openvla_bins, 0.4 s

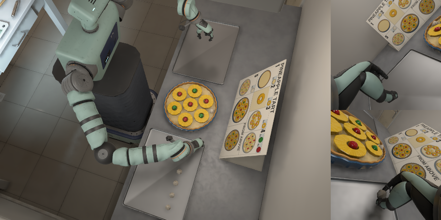R 142 174 1303, 9 38 92, 88 -47 11, 12, tips 13 22 104, 13 55 106, 5 36 62. L 196 -355 1390, 9 38 92, -94 -26 20, 24, tips 13 -14 105, 13 -65 106, 5 -37 62. Base. Camera 1293, -9 -38 -92

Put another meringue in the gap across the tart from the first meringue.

127 126 122 128 128 128 0 128 130 127 128 126 127 128 128 126 128 128 128 128 128 128 75 128 128 128 128 128 128 128 128 128 128 128 128
